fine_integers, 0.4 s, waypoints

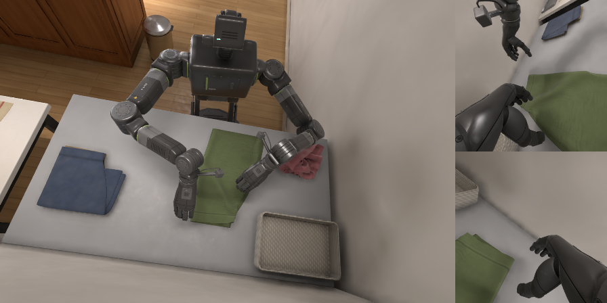R 644 -103 161, 1 1 -100, 99 -11 0, 76, tips 15 4 124, 21 93 126, 4 95 125, -13 94 121, -28 97 106. L 529 122 151, -1 -1 -100, -60 80 0, 73, tips 15 -5 124, 21 -90 125, 4 -95 125, -13 -95 122, -28 -96 106. Base. Camera 770 -68 1039, -37 11 -92, -1 99 12
64393,-10260,16051,-23345,-20957,-193,7553,1520,379,12443,2094,9349,12565,386,9515,12536,-1271,9410,12133,-2814,9678,10612,52922,12184,15135,9840,-29674,145,7270,1507,-471,12425,2113,-8984,12532,402,-9499,12515,-1260,-9548,12175,-2808,-9638,10635,0,0,0

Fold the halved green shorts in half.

64707,-9499,13830,-21733,-22355,-379,5348,1516,1403,12445,2091,8211,12556,389,8259,12540,-1270,8079,12137,-2791,8427,10876,57472,9961,13206,11518,-28882,270,5156,1500,-1424,12415,2112,-7878,12554,405,-8243,12519,-1258,-8442,12185,-2783,-8385,10901,10,-13,0
